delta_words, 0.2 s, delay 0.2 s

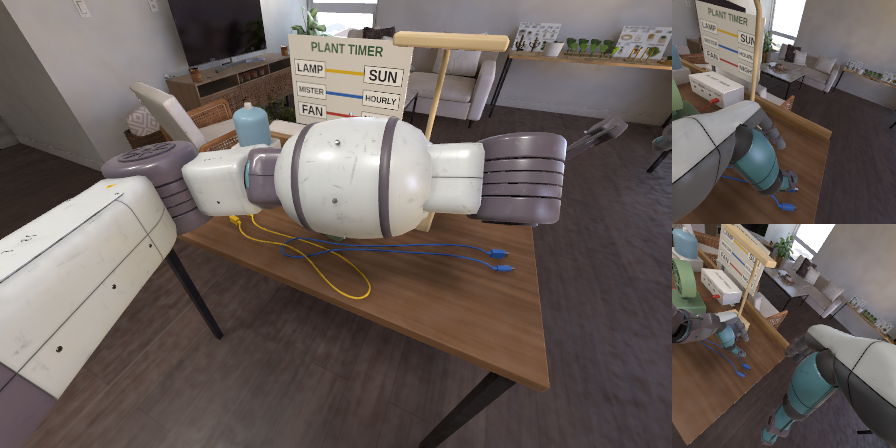R 421 138 250, 0 100 0, 7 0 100, 119, tips 21 -14 152, 30 130 154, 6 130 155. L 309 294 391, 67 72 19, 29 -2 -96, 26, tips 22 -26 153, 22 -91 154, 9 -54 93. Base. Camera 452, 0 66 75, 100 0 0

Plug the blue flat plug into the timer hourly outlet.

R left 1t500500500i500500500 L right 6 down 94 near 6 tipaway 7 cw 6 tipright 1 open 1t500500500i500500500m500500501 B500500500
